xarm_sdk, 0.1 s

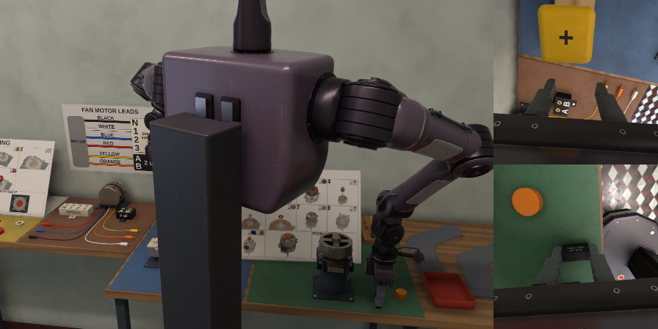R 424 -172 827, 0 0 -100, -90 -44 0, 35. L 421 682 989, 0 0 -100, -80 -59 0, 54. Base. Camera -642 -502 1606, 75 56 -35, 60 -80 0
right.set_servo_cartesian([423.7, -171.6, 827.4, 179.9, 0.2, -63.7])
right.set_gripper_position(269)
left.set_servo_cartesian([421.2, 682.1, 989.1, 179.8, -0.2, -53.5])
left.set_gripper_position(415)
base.move(0.0, 0.0, 0.0)

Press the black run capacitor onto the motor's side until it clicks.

right.set_servo_cartesian([423.9, -171.1, 838.7, 180.0, 0.2, -63.7])
right.set_gripper_position(0)
left.set_servo_cartesian([421.0, 682.1, 989.2, 179.8, -0.2, -53.5])
base.move(0.1, 0.0, 0.0)
